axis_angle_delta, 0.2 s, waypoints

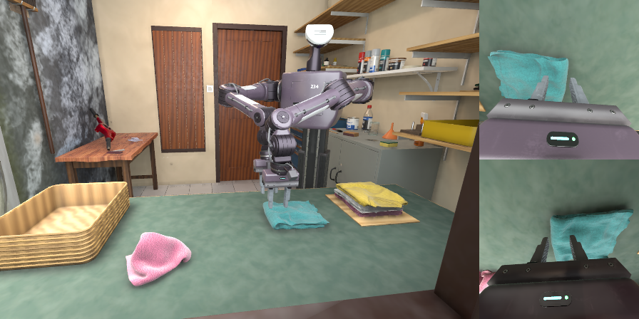R 527 -10 87, 16 13 -98, -63 78 0, 42. L 625 66 89, -7 -5 -100, 62 -78 0, 42. Base. Camera 1343 339 453, -83 -49 -27, -51 86 0

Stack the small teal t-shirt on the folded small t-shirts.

right position: 0.3 -0.3 -0.1; rotation: -0.11 -0.99 0.10 0.1
left position: 0.3 -0.5 -0.2; rotation: -0.03 -1.00 0.05 0.2
base: 0.0 0.0 0.0
